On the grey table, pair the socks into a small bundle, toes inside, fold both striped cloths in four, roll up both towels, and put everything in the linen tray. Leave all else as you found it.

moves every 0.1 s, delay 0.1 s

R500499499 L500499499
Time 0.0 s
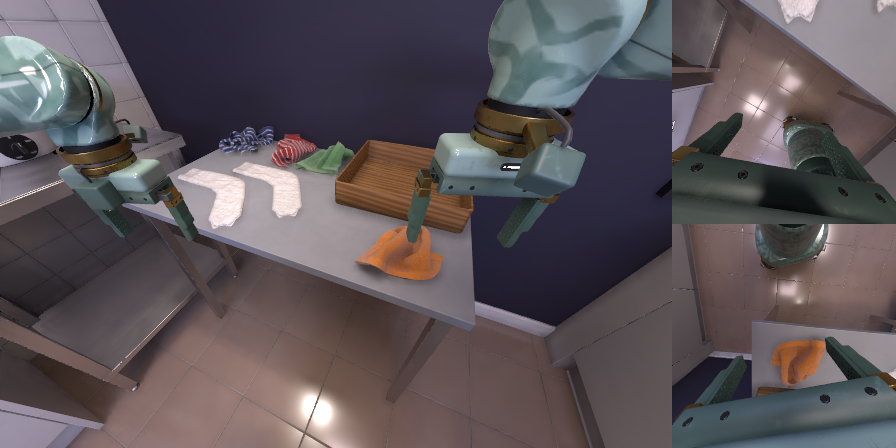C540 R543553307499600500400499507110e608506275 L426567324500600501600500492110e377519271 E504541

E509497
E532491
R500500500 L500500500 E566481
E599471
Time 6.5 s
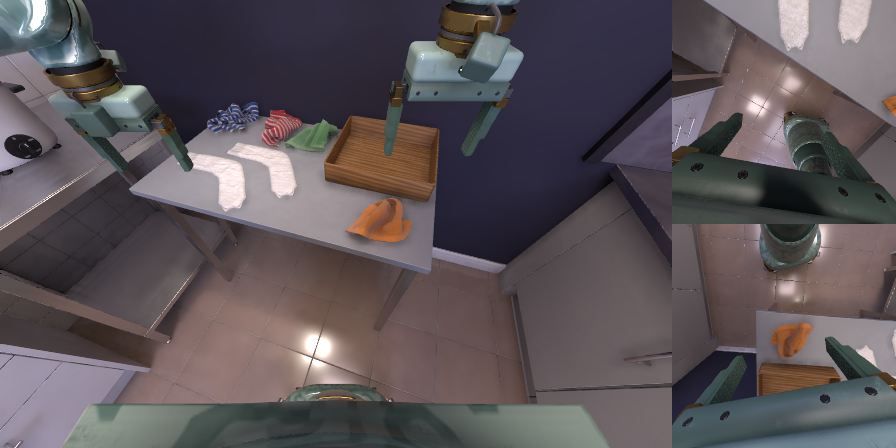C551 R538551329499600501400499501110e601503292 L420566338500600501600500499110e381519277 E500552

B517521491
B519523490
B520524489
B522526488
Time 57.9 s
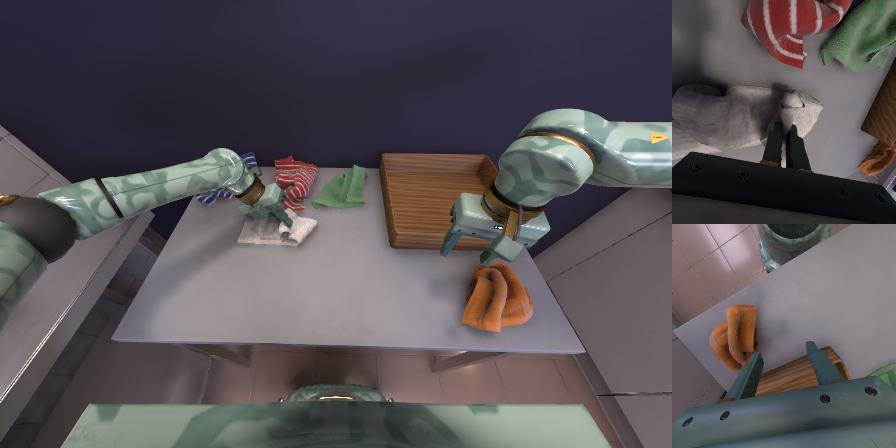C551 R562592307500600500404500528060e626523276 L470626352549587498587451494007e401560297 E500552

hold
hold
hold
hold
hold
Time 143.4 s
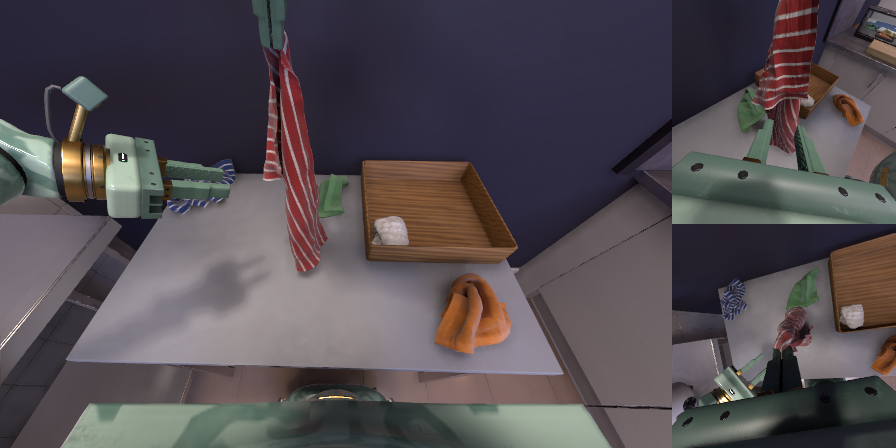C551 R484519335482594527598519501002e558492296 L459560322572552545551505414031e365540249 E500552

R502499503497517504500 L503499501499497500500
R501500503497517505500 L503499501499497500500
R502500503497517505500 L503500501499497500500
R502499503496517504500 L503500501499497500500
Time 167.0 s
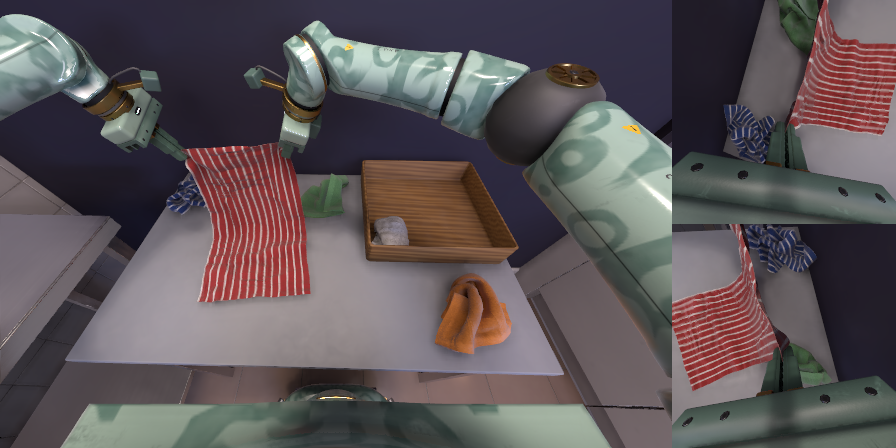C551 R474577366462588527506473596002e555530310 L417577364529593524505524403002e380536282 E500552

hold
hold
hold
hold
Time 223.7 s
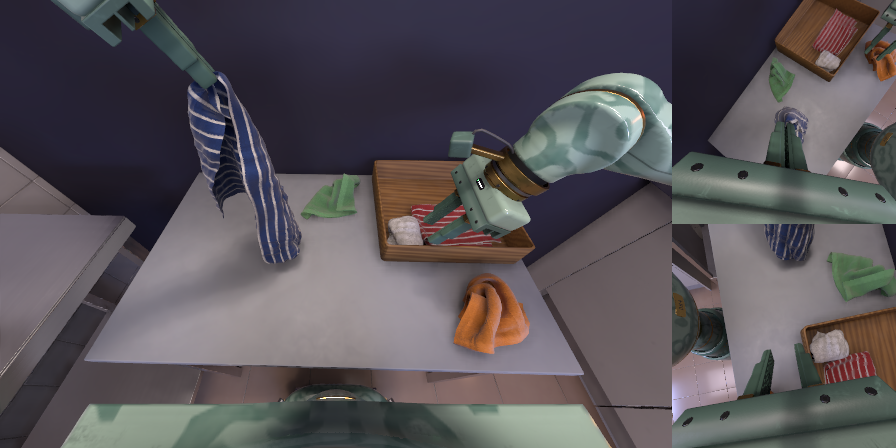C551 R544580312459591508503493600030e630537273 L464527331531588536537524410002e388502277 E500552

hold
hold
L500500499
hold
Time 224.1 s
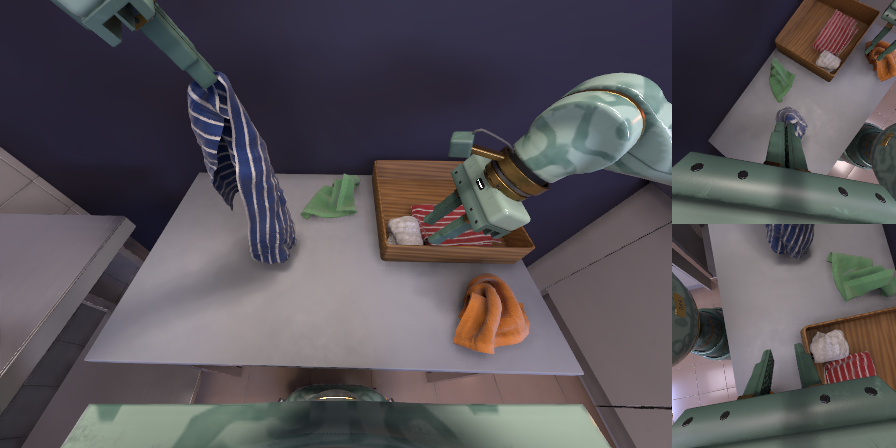C551 R544580312459591508503493600030e630537273 L464527331531588536537524410002e388502277 E500552

hold
hold
hold
hold
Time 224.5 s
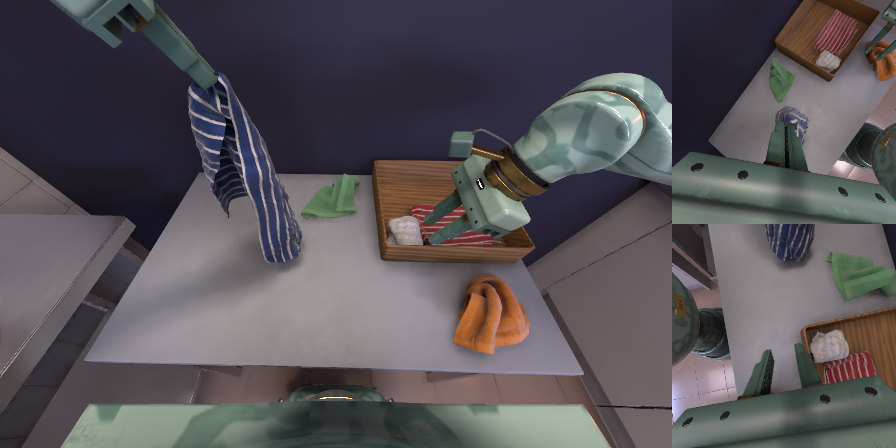C551 R544580312459591508503493600030e630537273 L464527331531588536537524410002e388502277 E500552

hold
hold
hold
hold
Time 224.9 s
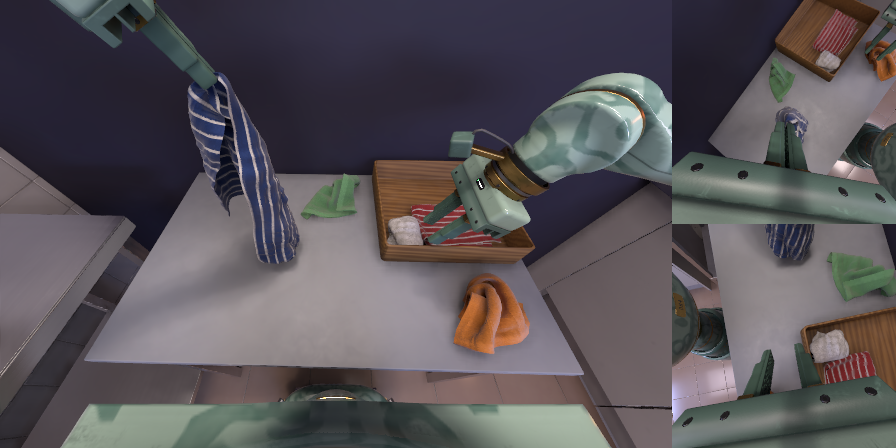C551 R544580312459591508503493600030e630537273 L464527331531588536537524410002e388502277 E500552

hold
hold
hold
hold
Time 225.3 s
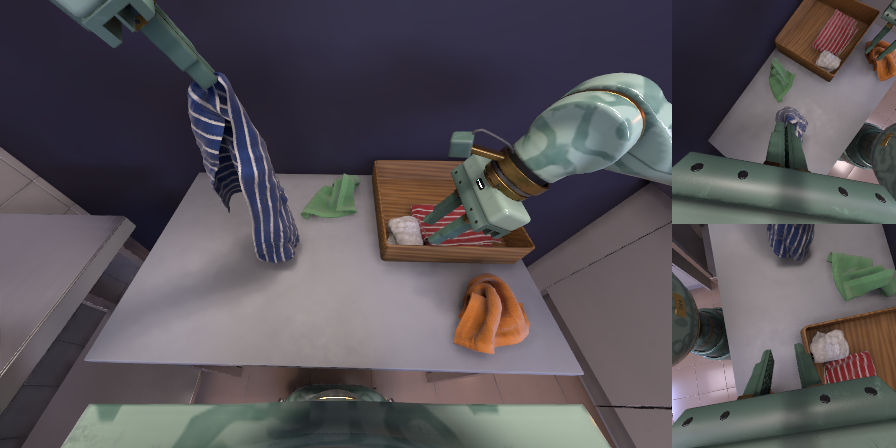C551 R544580312459591508503493600030e630537273 L464527331531588536537524410002e388502277 E500552

hold
hold
R495499500500502503500 L500499501499495499500
R490499500500503506500 L501498502499489498500
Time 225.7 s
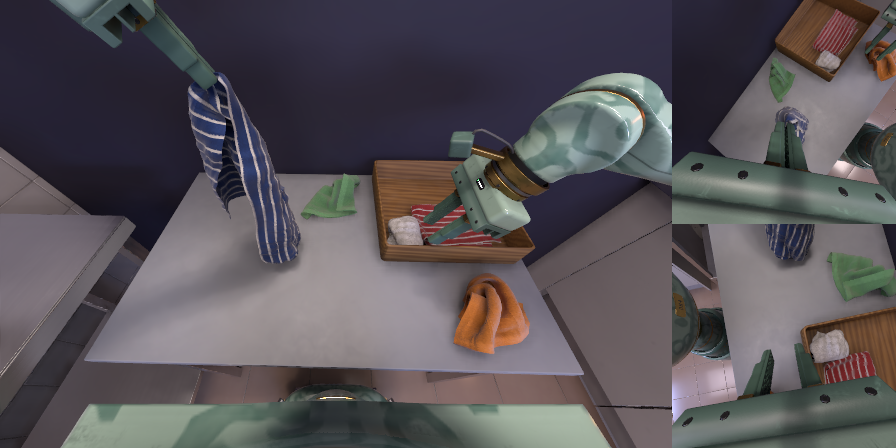C551 R544580312459591508503493600030e630537273 L464527331530588536538524410002e388502277 E500552

R486498501501504506500 L501497502499487497500
R485498501501504506500 L501497502499487497500
R482498501501504506500 L501497503498487497500
R481498501500504506500 L502496503498487497500
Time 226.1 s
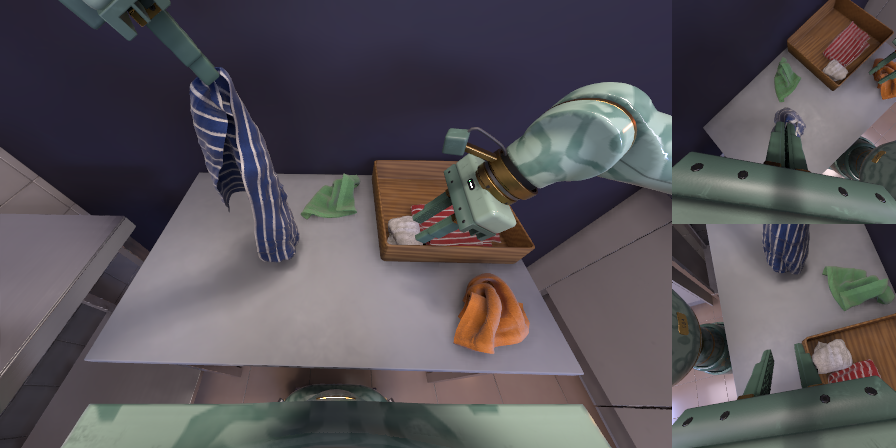C551 R538579313451587511510493599030e629539274 L465527332527588539555520418002e389499277 E500552

R480497502500504506500 L503496504499487497500
R479497502501504507500 L502496504499487497500
R477497502501504507500e492503510 L502496504499487497500
R477497502501504506500 L502496504499487497500
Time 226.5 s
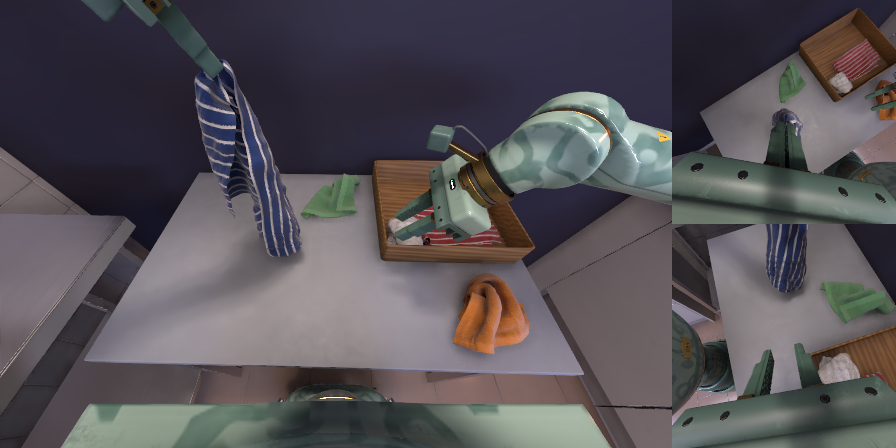C551 R529578314444582515516493598030e627541278 L466525334523588542570515430002e392496277 E500552

R476497502501504506500 L502496504498487497500
R476498502501504506500 L502496504498487497500
R476497502500504506500 L503496504499487498500
R476497502501504507500 L503496504499487498500
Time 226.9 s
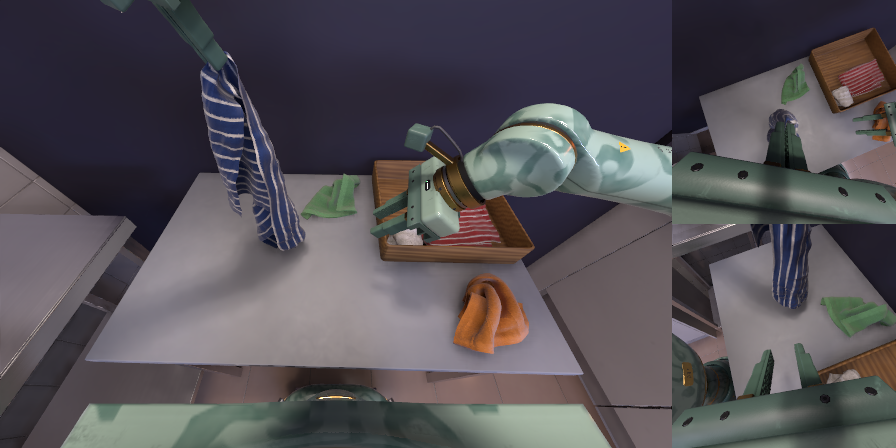C551 R519578315439577519523494597030e622543283 L467524336519588544583510444002e395492277 E500552

R477497502501504507500 L503495504499487497500
R477497502501504506500 L502495504498487497500
R477497502501504506500 L502496504498487497500e511489497
R478497502501504506500 L502496504499487497500
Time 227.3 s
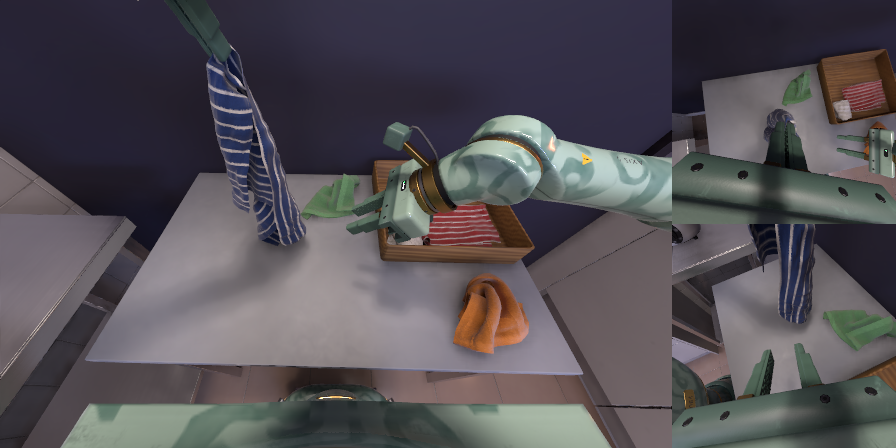C551 R509577316433571524529495596030e617547289 L468522338514589544592505461002e399489277 E500552

R480497501500504506500 L502496503499487497500
R481497501500504506500e488507508 L502496503499487497500e509495503
R482498501501504506500e489507507 L501497503499487497500e508498506
R483498502501504506500 L502497503499487497500
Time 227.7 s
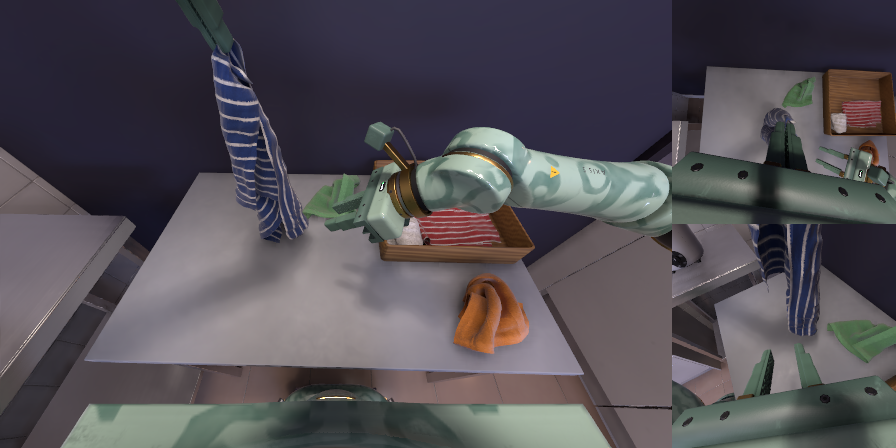C551 R500576317429564528535498594030e611550293 L469521340509589545598500479002e403485276 E500552

R485499501501504506500 L502497503498487497500
R488498500501504506500 L501497502498488498500
L501499500499493499500
R498499500500501502500 L500499499
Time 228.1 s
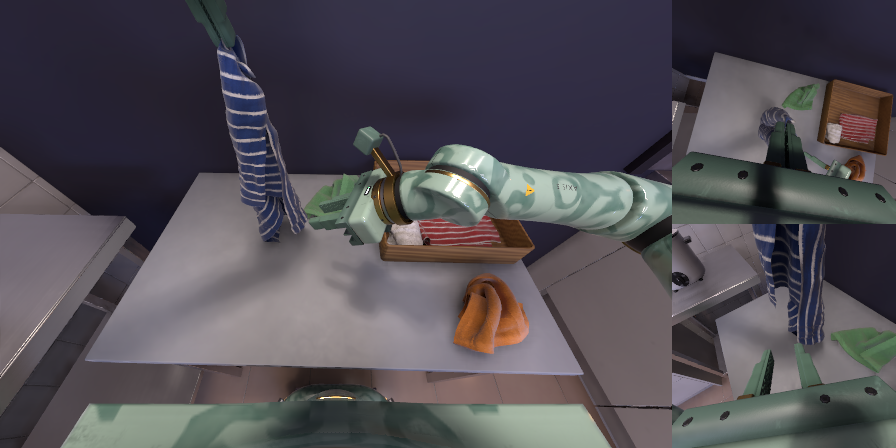C551 R494575318425558533540500592030e607555295 L469520341504590544600497497002e407483277 E500552

hold
hold
hold
hold
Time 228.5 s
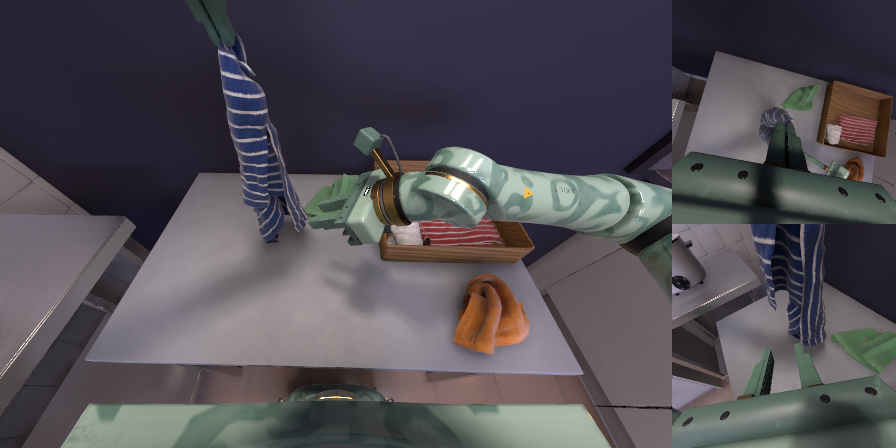C551 R494575318425557533540500591030e607556295 L469520341504590544600496498002e408482277 E500552

hold
hold
hold
hold
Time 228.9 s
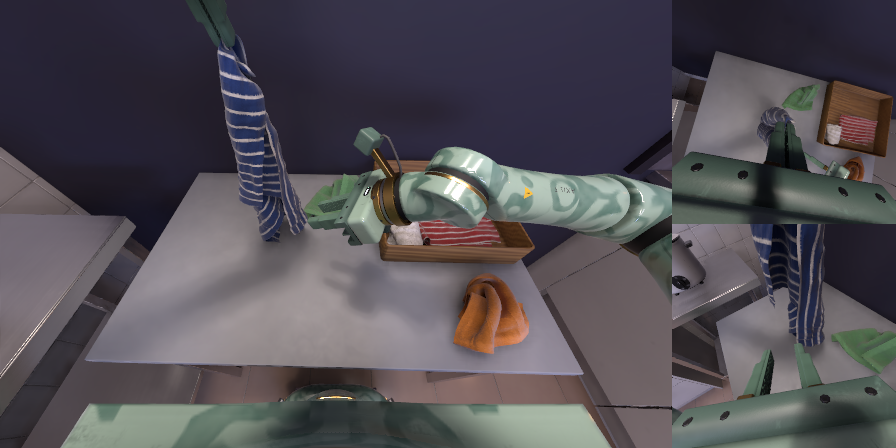C551 R494575318425557533540500591030e607556295 L469520341504590544600496497002e408482277 E500552

hold
hold
hold
hold
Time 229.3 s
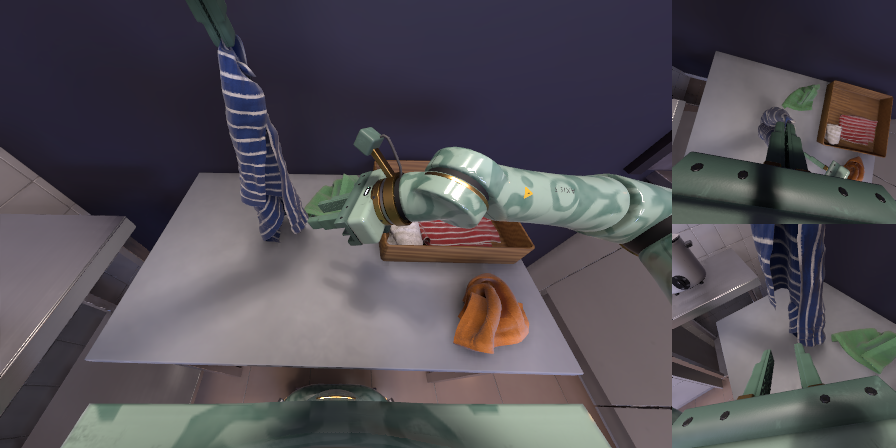C551 R494575318425557533540500591030e607556295 L469520341504590544600496497002e408482277 E500552

hold
hold
hold
hold
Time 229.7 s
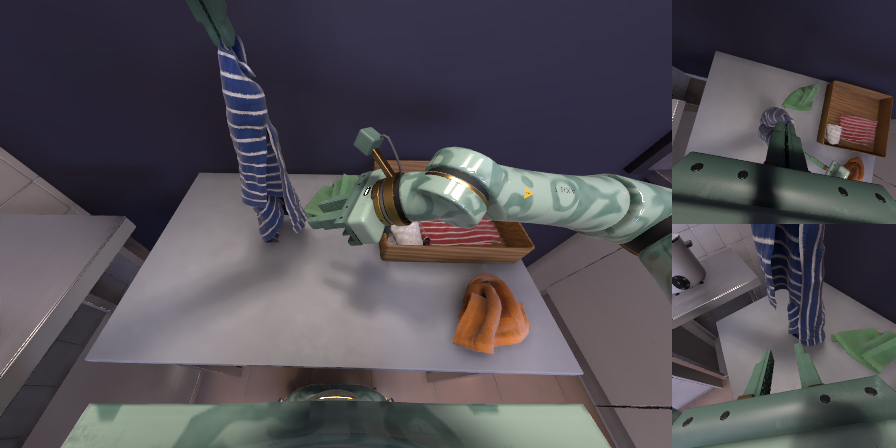C551 R494575318425557533540500591030e607556295 L469520341504590544600496497002e408482277 E500552

hold
hold
hold
hold
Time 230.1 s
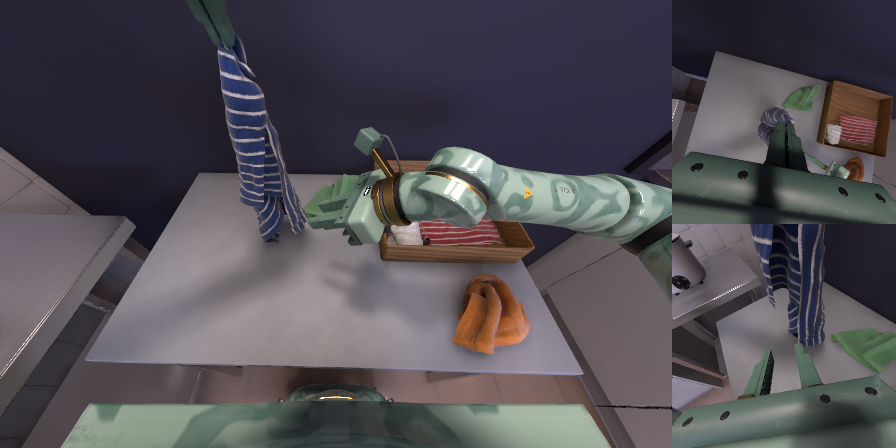C551 R494575318425557533540500591030e607556295 L469520341504590544600496497002e408482277 E500552

hold
hold
R490500503500496500500
R480500508500493500500
R473500511500491500500
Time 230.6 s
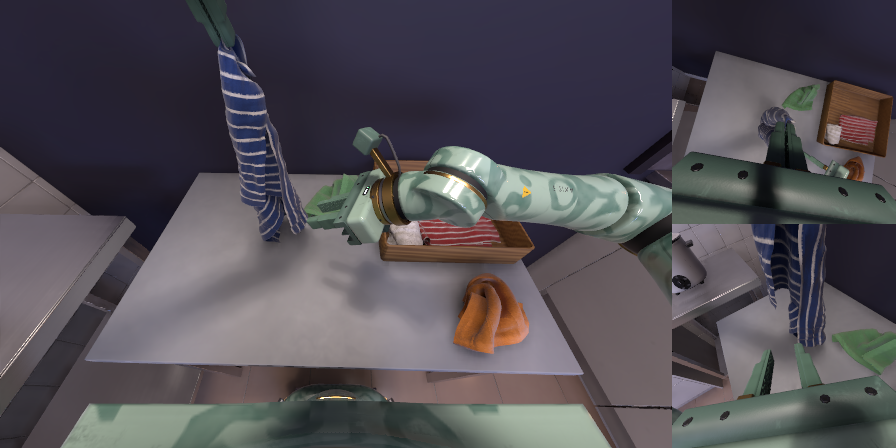C551 R493575319424557531538500592030e606556296 L469520341504590544600497497002e408482277 E500552

R471500513501491501500
R470499513501491501500
R470499512500491501500
R473500510500492501500
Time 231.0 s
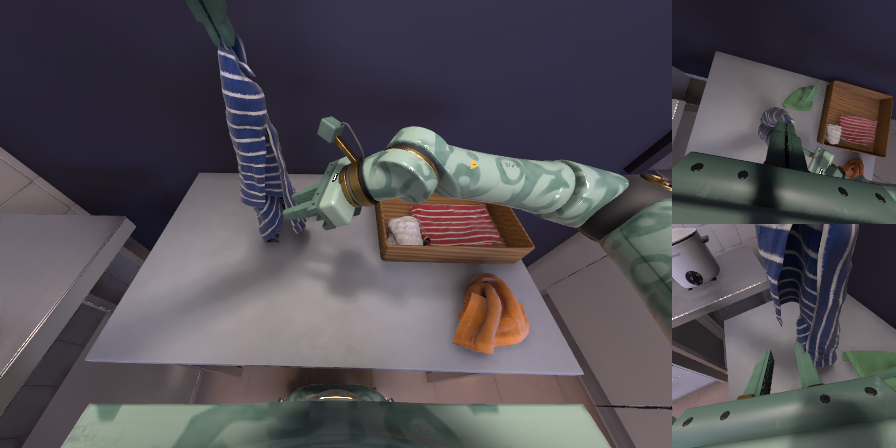C551 R481575324420557521526500597030e595555302 L469520341504590544600497497002e408482277 E500552

R477500507501492501500
R483501504e484497506
R486503503
R488505502500500500500
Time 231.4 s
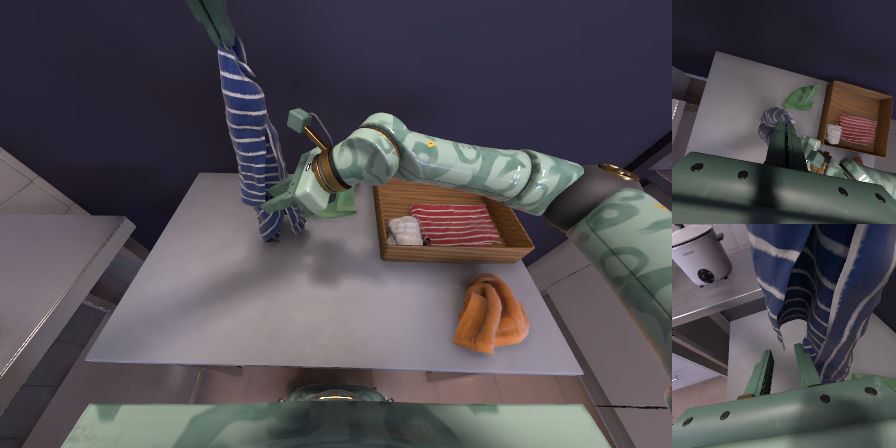C551 R471576327418556513515500599030e586555306 L469520341504590544600497497002e408482277 E500552

R489507501
R491508501
R492508500
R493507500
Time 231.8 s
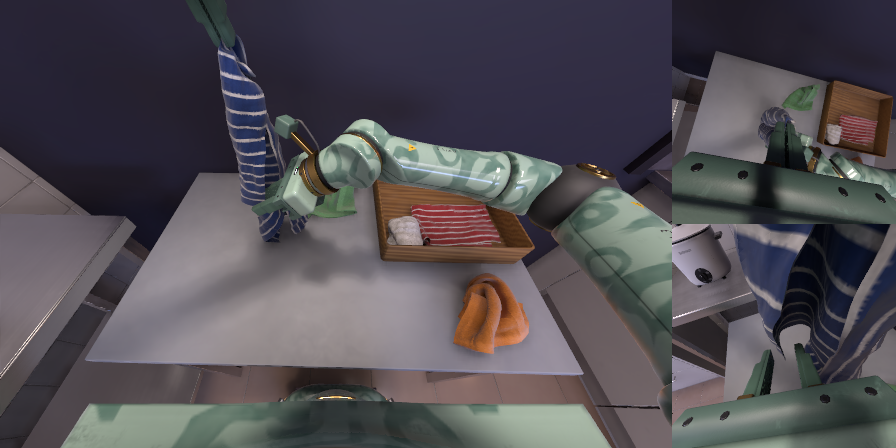C551 R466579328418556512515500599030e581556307 L469520341504590544600497497002e408482277 E500552

R494505500
R496503500
hold
hold
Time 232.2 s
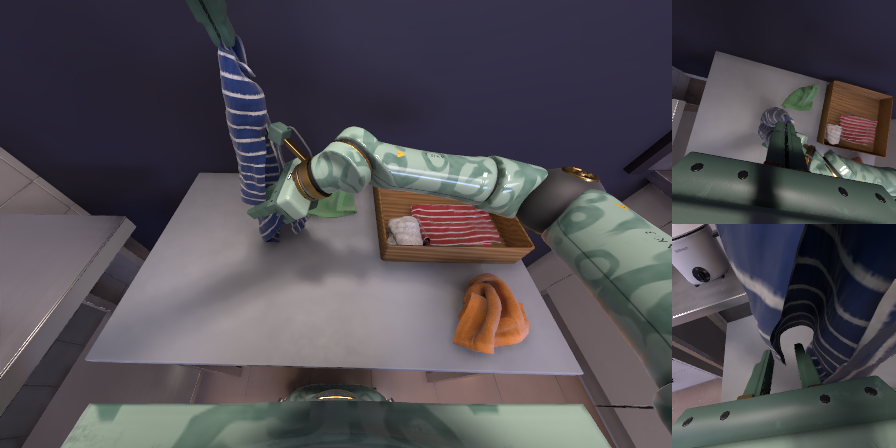C551 R463581329418556513515500599030e579558307 L469520341504590544600496497002e408482277 E500552

hold
hold
R500499499500500500490
hold
hold
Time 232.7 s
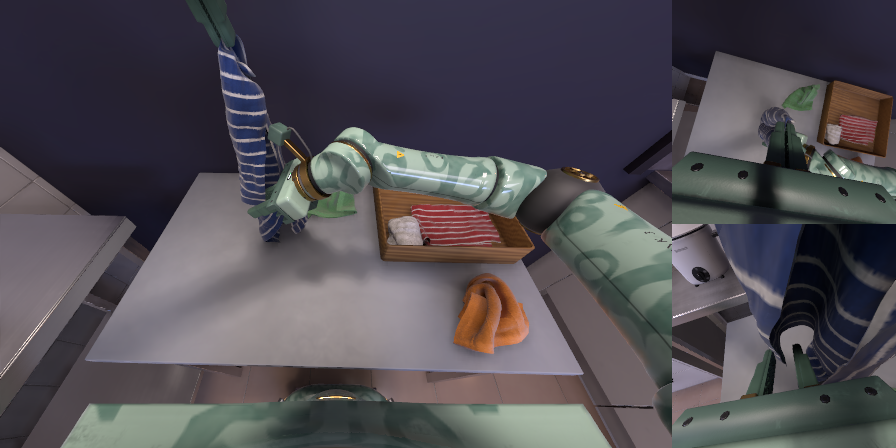C551 R463581329418556513515500599020e579558307 L469520341504590544600496497002e408482277 E500552

hold
R500500500500500500490
hold
hold
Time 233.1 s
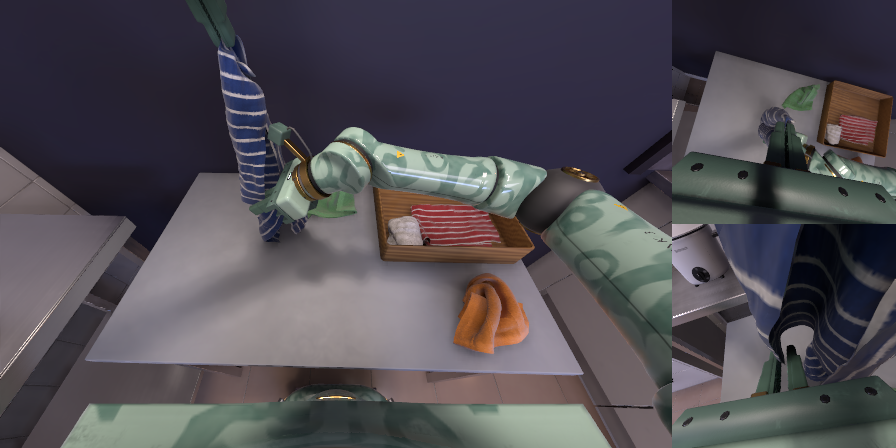C551 R463581329418556513515500599010e579558307 L469520341504590544600496497002e408482277 E500552

R501499499500500500490
hold
R500499500
hold
hold
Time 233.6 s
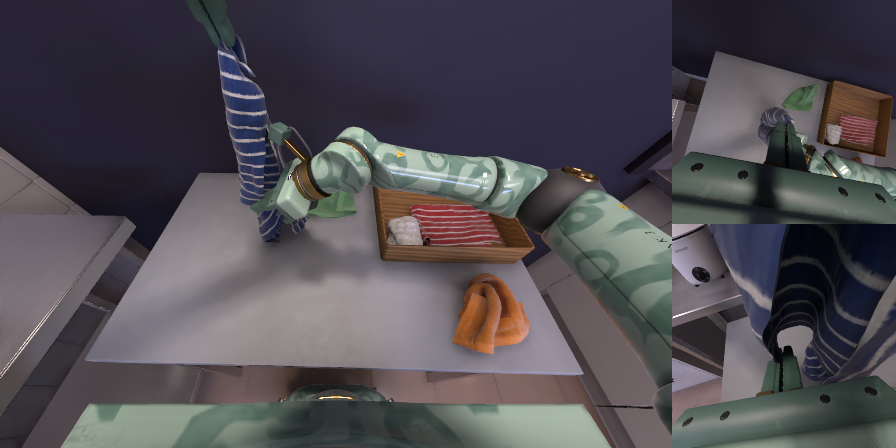C551 R463581329418556513515500599002e579558307 L469520341504590544600496497002e408482277 E500552

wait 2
R510495501501500497500 L495501497
R520490503501499495500 L489502495e487508500
R527487505501499493500 L484501494e483512500
R529486506501499493500 L482502493e483511497
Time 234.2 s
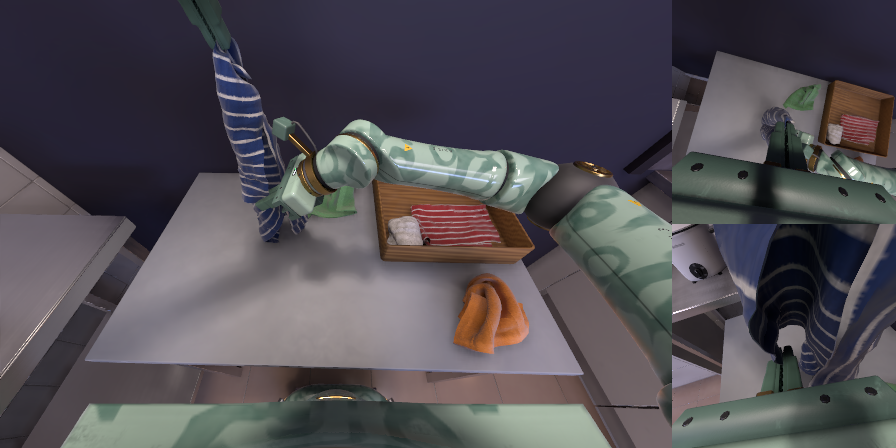C551 R467579330420559513515499599002e582555307 L467521340504590544600496497002e405484277 E500552

R530484506501499493500 L482503493
R530482505501499493500 L481502493
R526481504501499493500 L480502493
R521480505501499493500 L480504493
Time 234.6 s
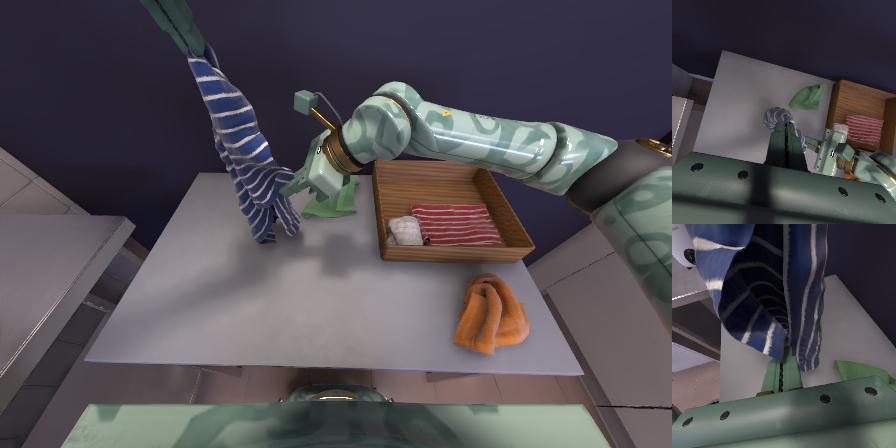C551 R480572332426566513514496599002e590546306 L459521338504590544600496497002e398488274 E500552

R516477505502500491500 L480504495501503500500
R512473504503501490500 L480505496502507499500
R509468502504501490500 L479506496502509499500
R508464502504500490500 L479508497502509499500
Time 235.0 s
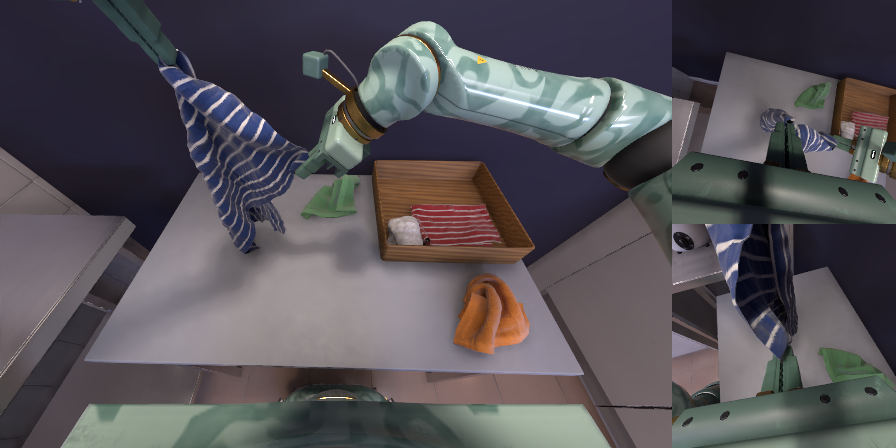C551 R488563334435574515513492599002e592534305 L451523336507589545600496492002e389493271 E500552

R508462503503500490500 L479508497503509499500
R507461503503501490500 L479508497503509499500
R506462502504501490500 L480508497503510500500
R506464502504501490500 L482507497502510500500
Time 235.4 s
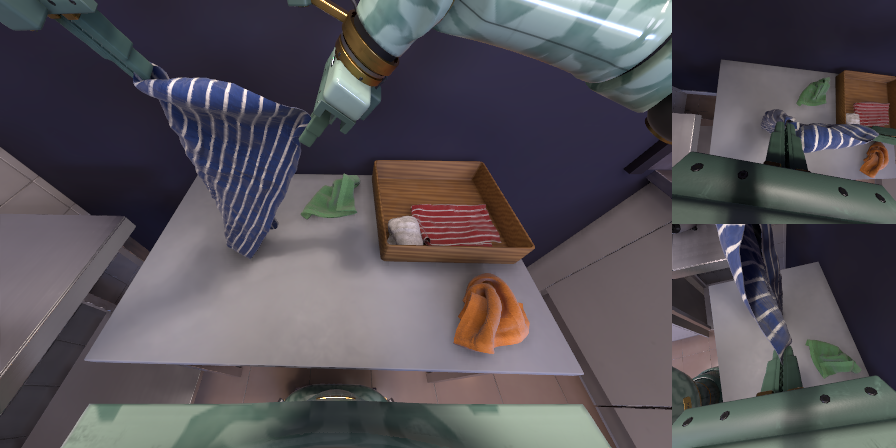C551 R491547335446582519512485598002e588519304 L442527335515587547598495479002e380503266 E500552

R505469502503500491500 L484506498502509499500
R504474501503500491500 L487505498502508499500
R503485501 L492503499502505500500
R502494500502501498500
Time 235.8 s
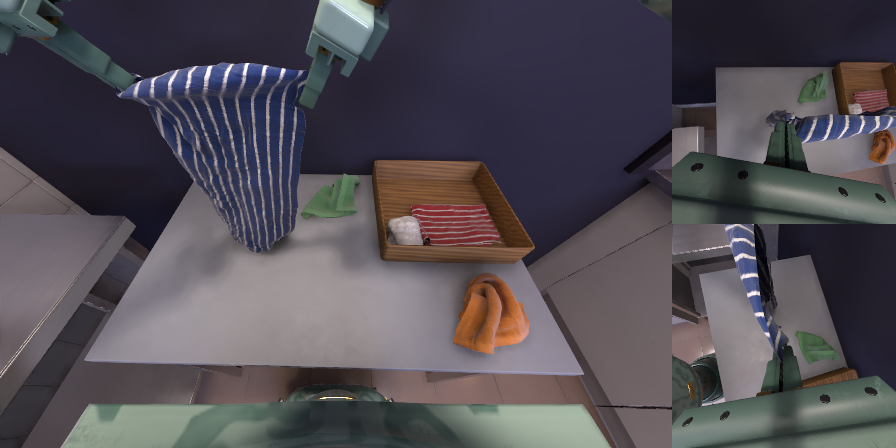C551 R493534335458588523509479597002e582505301 L435530334522585548594495466002e374511262 E500552

hold
hold
hold
hold
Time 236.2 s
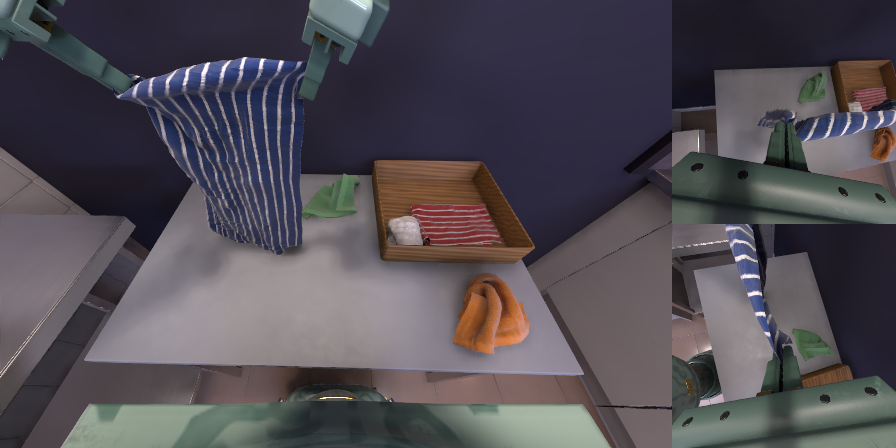C551 R493532335460588524510478597002e581504301 L434530334523585548593495464002e373512262 E500552

hold
hold
hold
hold
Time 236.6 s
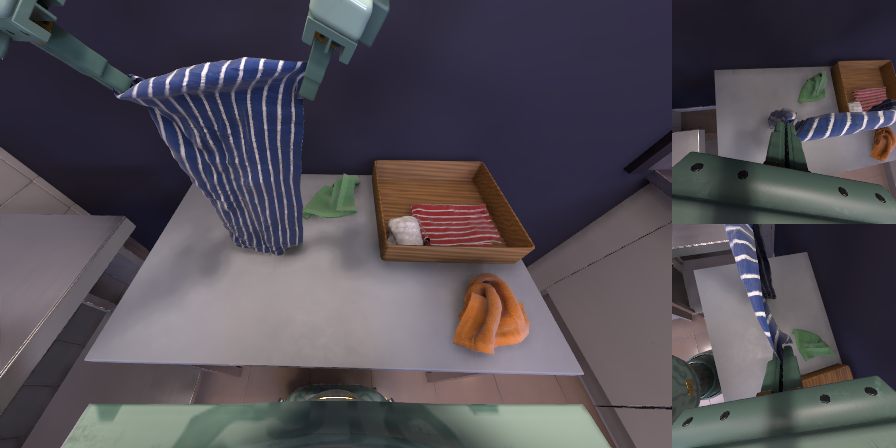C551 R493532335460588524510478597002e581504301 L434530334523585548593495464002e373512262 E500552

hold
hold
R501495501499504499500 L504510496502504498500
R500489502498508498500 L509521492505508496500
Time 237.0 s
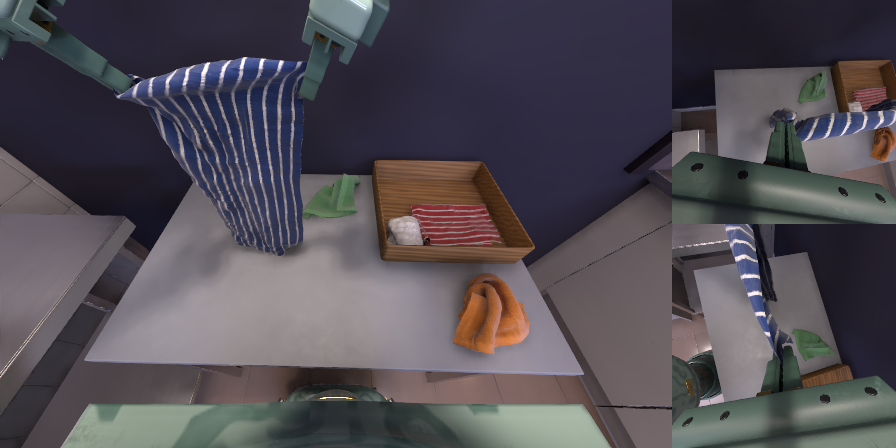C551 R493532335460588524510478597002e581504301 L434530334523585548593495464002e373512262 E500552

R498485503498509498500 L512529489507509495500
R498483503498509498500 L514532487507509495500
R500482504498510498500 L517535487506509495500
R500482504498510498500 L518535488506510495500
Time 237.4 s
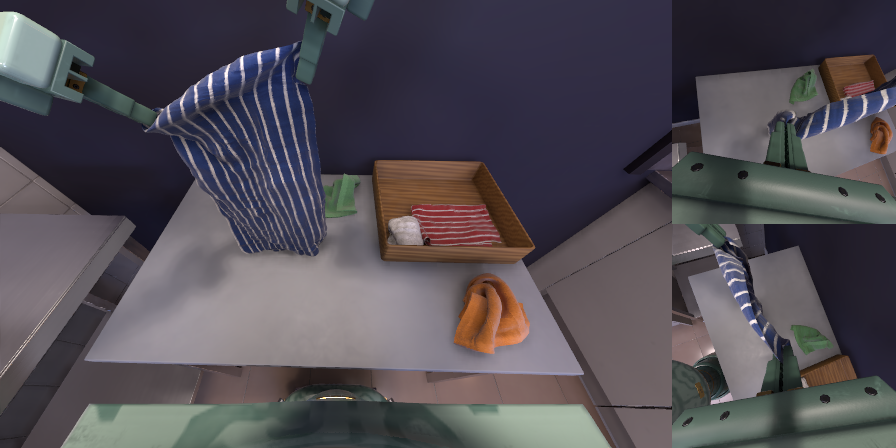C551 R492527336466590525520481596002e577498299 L439541330534578552588493453002e369521257 E500552

R499484503498510498500 L518533491506510495500
R500485503498510498500 L519531493506509495500
R502488504498511499500 L521529495505508497500
R502491503498512501500 L525525497505508497500
